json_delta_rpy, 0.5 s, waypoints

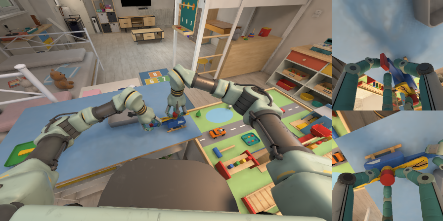R 519 -35 115, 0 0 -100, 47 88 0, 36, tips 0 -27 146, 22 13 145, -22 13 145. L 469 82 70, 12 -32 -94, 94 35 0, 28, tips 0 22 146, 19 -11 146, -19 -11 146. Base. Camera 106 3 595, 67 2 -74, 3 -100 0

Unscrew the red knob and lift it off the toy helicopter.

{"right": {"position": {"x": -0.6, "y": -0.1, "z": -1.4}, "grip": 0.29, "thumb": {"thumb_x": 0.0, "thumb_y": -2.2, "thumb_z": 1.2}, "index": {"index_x": 2.1, "index_y": 1.5, "index_z": 1.1}, "middle": {"middle_x": -2.3, "middle_y": 1.6, "middle_z": 1.2}}, "left": {"position": {"x": -0.6, "y": 0.1, "z": -1.4}, "grip": 0.14, "thumb": {"thumb_x": 0.0, "thumb_y": -5.5, "thumb_z": -2.2}, "index": {"index_x": -2.4, "index_y": 4.1, "index_z": -1.3}, "middle": {"middle_x": 3.8, "middle_y": 4.5, "middle_z": -1.3}}}
